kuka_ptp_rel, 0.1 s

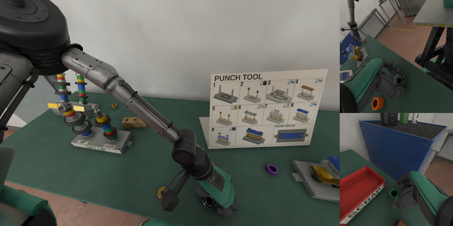R joints 82 91 -104 43 146 -29 2, 385 -831 26, 47 20 -86, 39 -92 -1, 22, tips 15 21 124, 15 73 126, 6 43 74, -10 40 66, -22 39 60. L joints 128 17 -129 129 113 -14 -23, 254 -67 21, 0 0 -100, 30 95 0, 47, tips 15 -15 125, 24 -77 125, 6 -78 126, -10 -40 66, -21 -39 60. Torso joints 210. Base. Head 13 33. Camera 159 20 445, 71 19 -67, 23 -97 -4

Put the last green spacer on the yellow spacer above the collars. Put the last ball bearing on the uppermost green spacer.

R: PTP_REL {A1 -0.16, A2 -0.06, A3 -0.15, A4 -0.07, A5 0.59, A6 0.09, A7 -0.39}
R: GRIP(15.8)
R: SET_thumb({thumb_x 0.0, thumb_y 1.2, thumb_z 0.0})
R: SET_index({index_x 0.1, index_y -1.2, index_z 0.0})
L: PTP_REL {A1 0.08, A2 -0.30, A3 -0.25, A4 0.03, A5 -0.24, A6 0.39, A7 0.30}
L: GRIP(38.5)
L: SET_thumb({thumb_x 0.0, thumb_y -1.2, thumb_z 0.0})
L: SET_index({index_x 0.0, index_y 1.1, index_z 0.0})
L: SET_middle({middle_x 0.0, middle_y 1.1, middle_z 0.0})
